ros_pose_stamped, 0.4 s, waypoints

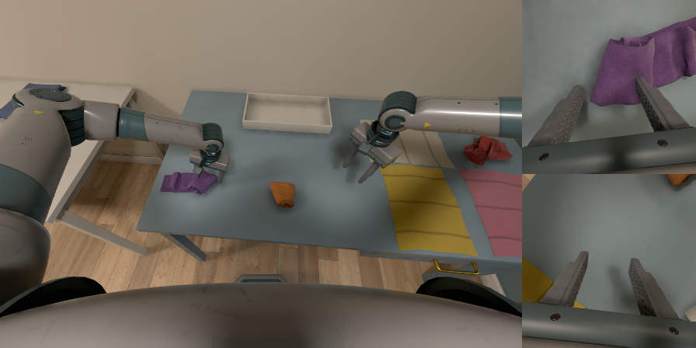R 503 -313 988, 1 0 -100, 84 55 1, 60. L 559 207 853, 4 23 -97, 17 96 23, 76. Base. Head 0 58. Camera 125 -1 1582, 53 0 -85, 0 -100 0
right_pose: {position: {x: 0.5026, y: -0.3130, z: 0.9879}, orientation: {x: 0.477, y: 0.879, z: 0.002, w: 0.003}}
right_gripper: {position: 0.0600}
left_pose: {position: {x: 0.5586, y: 0.2073, z: 0.8530}, orientation: {x: 0.089, y: 0.989, z: 0.116, w: 0.011}}
left_gripper: {position: 0.0760}
base: {forward: 0.0000, left: 0.0000, turn_left: 0.000}
head: {pan: 0.000, tilt: 1.011}

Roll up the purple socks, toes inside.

right_pose: {position: {x: 0.5027, y: -0.3130, z: 0.9879}, orientation: {x: 0.477, y: 0.879, z: 0.002, w: 0.003}}
left_pose: {position: {x: 0.5586, y: 0.2076, z: 0.8441}, orientation: {x: 0.088, y: 0.989, z: 0.121, w: 0.010}}
base: {forward: 0.0001, left: 0.0000, turn_left: 0.000}
head: {pan: 0.002, tilt: 1.011}
